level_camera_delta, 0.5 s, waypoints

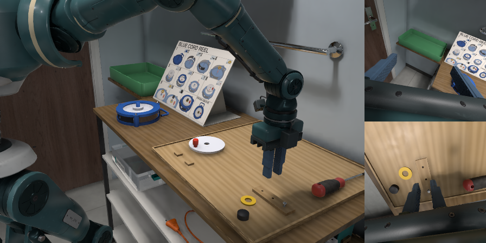R 209 373 619, 0 100 0, 87 0 49, 21. L -593 42 1247, 58 38 72, 78 1 -63, 110. Base. Camera 459, 0 38 93, 100 0 0

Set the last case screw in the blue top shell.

R522522458499488499500 L500500500 B500500500
